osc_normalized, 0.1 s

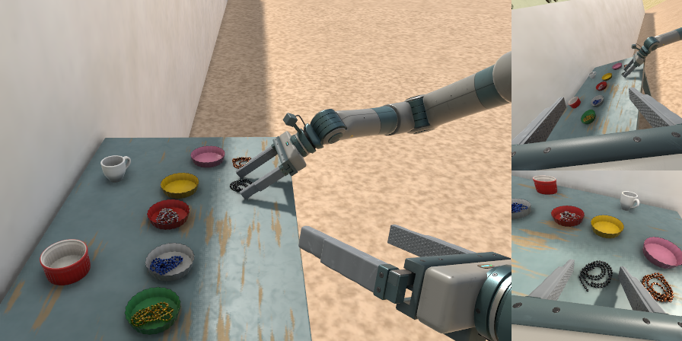R 709 -355 837, 82 12 -56, 14 -99 0, 90. L 557 231 1137, 52 -81 -27, -84 -43 -33, 128. Camera 671 634 1472, 1 -86 -52, -100 0 -1

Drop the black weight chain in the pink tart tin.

[0.000, 0.000, 0.000, -0.002, 0.008, 0.000, 0.22, 0.000, 0.000, 0.000, 0.000, 0.000, 0.000, -1.00]
